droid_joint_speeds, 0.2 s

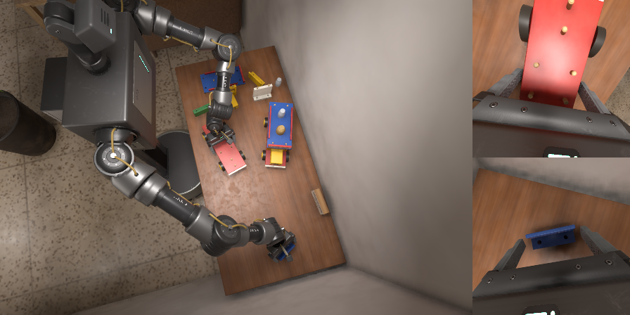R joints 72 42 -124 53 -35 -16 -18, 614 -592 52, 33 -39 -86, -77 -64 0, 110. L joints 69 -5 -121 93 -46 -31 -65, 368 -78 38, 13 -27 -95, -91 -42 -1, 110. Torso joints 881. Camera 402 -460 1310, 2 24 -97, 100 -7 0

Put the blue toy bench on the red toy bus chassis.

[-0.24, -0.21, 0.02, -0.59, 0.16, 0.30, -0.12, 0.00, 0.00, 0.01, 0.00, 0.02, 0.01, -0.01, 0.00, 0.00, 0.001]
